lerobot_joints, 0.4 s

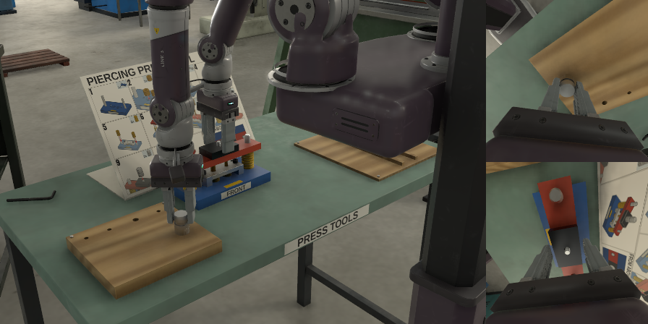R joints -29 72 -4 86 0 25 121, 465 38 90, 0 1 -100, 100 -4 0, 60. L joints 13 32 72 74 3 3 -62, 330 254 38, -1 0 -100, 72 70 -1, 29. Torso joints 889. Base. Camera -466 813 594, 67 -61 -42, -68 -73 -2
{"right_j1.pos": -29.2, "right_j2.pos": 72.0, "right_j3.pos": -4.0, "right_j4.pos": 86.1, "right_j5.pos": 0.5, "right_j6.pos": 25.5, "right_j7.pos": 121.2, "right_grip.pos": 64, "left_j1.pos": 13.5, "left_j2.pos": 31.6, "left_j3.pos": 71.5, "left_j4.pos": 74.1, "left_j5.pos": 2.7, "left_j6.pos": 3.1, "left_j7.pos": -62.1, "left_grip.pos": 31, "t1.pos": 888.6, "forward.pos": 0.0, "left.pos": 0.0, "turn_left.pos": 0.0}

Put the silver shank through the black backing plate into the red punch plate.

{"right_j1.pos": -26.8, "right_j2.pos": 62.0, "right_j3.pos": -2.3, "right_j4.pos": 96.4, "right_j5.pos": 0.6, "right_j6.pos": 23.4, "right_j7.pos": 118.7, "right_grip.pos": 64, "left_j1.pos": 13.2, "left_j2.pos": 28.6, "left_j3.pos": 71.3, "left_j4.pos": 76.6, "left_j5.pos": 2.4, "left_j6.pos": 3.8, "left_j7.pos": -61.5, "left_grip.pos": 0, "t1.pos": 888.6, "forward.pos": 0.1, "left.pos": 0.0, "turn_left.pos": 0.0}
